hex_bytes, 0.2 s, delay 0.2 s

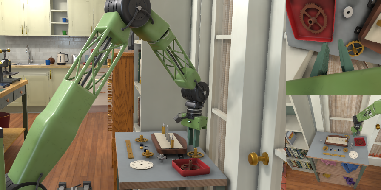R 221 447 1349, 0 100 0, -59 0 81, 23. Base. Camera 526, 0 16 99, 100 -1 0

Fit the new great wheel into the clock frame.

66B9008998077FF6A8C68800800800
